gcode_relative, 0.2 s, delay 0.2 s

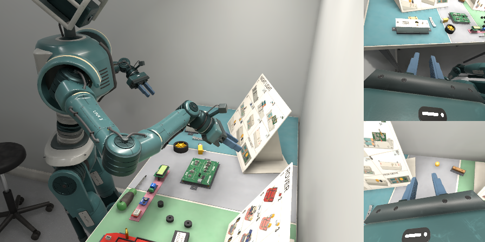R 562 -255 182, 79 -2 -62, -3 -100 -1, 38. L 293 370 138, 59 -58 -57, -70 -71 1, 27. Base. Camera 275 -1148 732, 11 89 -45, 99 -12 -1

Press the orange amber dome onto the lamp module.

T1 G91 G1 X34.3 Y-16.1 Z-15.4
